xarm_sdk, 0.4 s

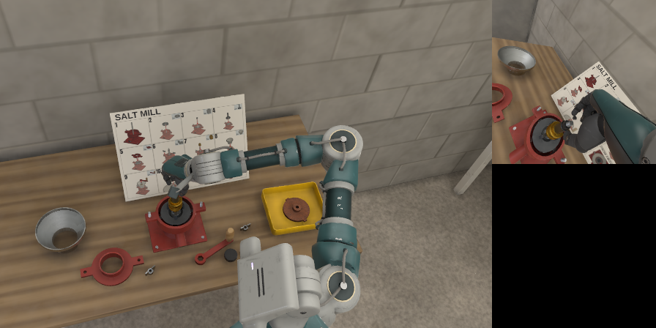R 572 -107 990, 4 1 -100, 99 16 4, 20, tips 15 22 124, 15 72 126, 6 43 74, -10 41 64, -22 39 59. Base. Camera -87 302 2153, 42 -43 -80, -61 -78 10
arm.set_servo_cartesian([571.9, -107.1, 989.7, 177.7, -0.1, 99.1])
arm.set_gripper_position(181)
arm.move_thumb(14.8, 22.1, 123.9)
arm.move_index(15.3, 71.7, 125.7)
arm.move_middle(6.4, 43.3, 73.5)
arm.move_ring(-10.2, 41.1, 64.4)
arm.move_little(-21.7, 39.4, 58.5)
base.move(0.0, 0.0, 0.0)

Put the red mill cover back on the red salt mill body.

arm.set_servo_cartesian([571.7, -106.3, 1005.3, 177.8, -0.1, 99.1])
arm.set_gripper_position(183)
arm.move_thumb(15.2, 22.1, 124.4)
arm.move_index(15.3, 71.4, 125.7)
arm.move_middle(6.3, 43.5, 73.7)
arm.move_ring(-10.2, 40.1, 65.6)
arm.move_little(-21.4, 39.4, 58.6)
base.move(-0.1, -0.2, 0.0)
